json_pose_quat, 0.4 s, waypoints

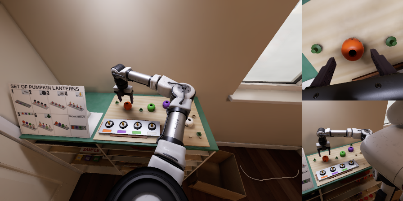R 786 116 962, 1 -1 -100, -33 -94 1, 75. Base. Camera 253 -8 1448, 73 -7 -68, -9 -100 0
{"arm": {"position": [0.786, 0.116, 0.962], "rotation": [0.006, 0.985, -0.170, 0.006], "gripper": 0.075}, "base": [0.000, 0.000, 0.000]}

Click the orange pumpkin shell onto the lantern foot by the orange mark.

{"arm": {"position": [0.791, 0.114, 0.917]}}
